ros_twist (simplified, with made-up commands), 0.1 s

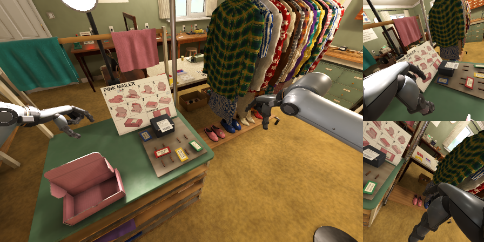R 540 -378 1066, 0 -1 -100, 100 9 0, 71, tips 17 -13 122, 29 105 124, 6 44 75, -13 40 67. L 545 342 1072, 3 -37 -93, -96 26 -14, 40, tips 17 -7 124, 27 -85 125, 6 -44 75, -13 -40 67. Base. Head -6 43. Camera 134 -8 1454, 73 -7 -68, -10 -100 0

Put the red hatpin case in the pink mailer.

right_twist: {linear: {x: 0.000, y: 0.000, z: 0.000}, angular: {x: 0.00, y: 0.00, z: 0.00}}
right_gripper: {position: 0.070}
right_thumb: {thumb_x: 0.000, thumb_y: 0.000, thumb_z: 0.000}
right_index: {index_x: 0.000, index_y: 0.000, index_z: 0.000}
right_middle: {middle_x: 0.000, middle_y: 0.000, middle_z: 0.000}
right_ring: {ring_x: 0.000, ring_y: 0.000, ring_z: 0.000}
left_twist: {linear: {x: 0.000, y: 0.000, z: 0.000}, angular: {x: 0.00, y: 0.00, z: 0.00}}
left_gripper: {position: 0.040}
left_thumb: {thumb_x: 0.000, thumb_y: 0.000, thumb_z: 0.000}
left_index: {index_x: 0.000, index_y: 0.000, index_z: 0.000}
left_middle: {middle_x: 0.000, middle_y: 0.000, middle_z: 0.000}
left_ring: {ring_x: 0.000, ring_y: 0.000, ring_z: 0.000}
cmd_vel: {linear: {x: 0.053, y: 0.001}, angular: {z: 0.49}}
head: {pan: 0.00, tilt: 0.00}
